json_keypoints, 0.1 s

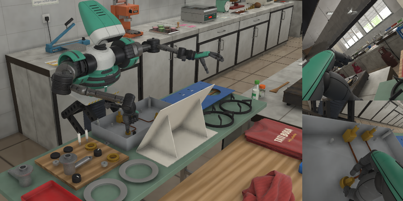R 479 -203 43, 0 0 -100, -65 76 0, 15, tips 15 26 124, 15 68 126, 6 43 74, -10 40 66, -21 39 59. L 556 495 223, 64 30 -71, -64 -30 -71, 96, tips 15 12 123, 21 -106 124, 4 -106 125, -13 -107 122, -28 -104 102. Base. Camera 1584 -1305 872, -60 70 -40, 76 65 0
{"right": {"points": [479.4, -203.0, 162.7, 490.8, -216.0, 42.7, 468.2, -189.8, 42.7], "thumb": [15.2, 26.0, 124.1], "index": [14.8, 67.7, 125.7], "middle": [6.1, 43.4, 74.0], "ring": [-9.7, 39.9, 66.2], "little": [-21.4, 39.2, 59.4]}, "left": {"points": [479.2, 458.7, 307.2, 519.2, 477.3, 181.5, 593.0, 512.6, 263.7], "thumb": [15.1, 12.0, 123.1], "index": [21.1, -105.7, 124.2], "middle": [4.0, -106.2, 125.3], "ring": [-12.5, -106.9, 121.5], "little": [-28.1, -104.4, 102.2]}, "base": [0.0, 0.0, 0.000]}

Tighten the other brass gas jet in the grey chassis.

{"right": {"points": [478.5, -202.1, 162.3, 495.1, -209.3, 42.4, 462.4, -196.7, 42.2], "thumb": [14.5, 25.9, 124.1], "index": [14.6, 67.4, 125.6], "middle": [5.7, 43.9, 73.9], "ring": [-9.8, 40.0, 66.3], "little": [-20.8, 38.9, 59.5]}, "left": {"points": [479.2, 459.0, 307.1, 519.2, 477.5, 181.3, 593.1, 512.8, 263.5]}}
